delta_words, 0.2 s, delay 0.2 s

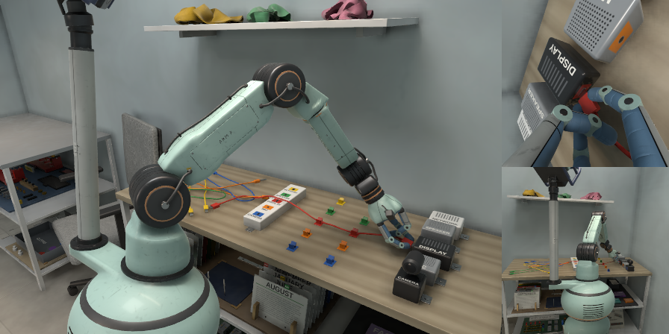R 425 586 858, 57 75 -33, -62 66 42, 24, tips 0 28 103, 14 4 145, -17 -1 146. Base. Camera 622, -1 37 93, 100 3 0

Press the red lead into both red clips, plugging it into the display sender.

R right 3 down 1 near 3 tipaway 2 tipright 2 close 15t500499500i481495490m521498490 B500500500
